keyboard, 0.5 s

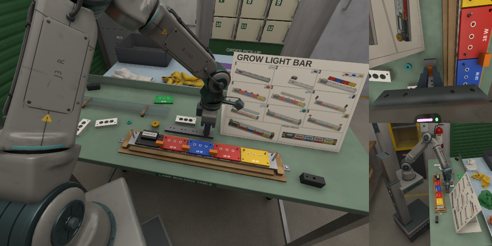R 91 480 446, 0 100 0, -19 0 -98, 11. Base. Camera 509, 1 71 71, 100 -1 0

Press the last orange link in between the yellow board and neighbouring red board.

> d19 r45 s26 x11
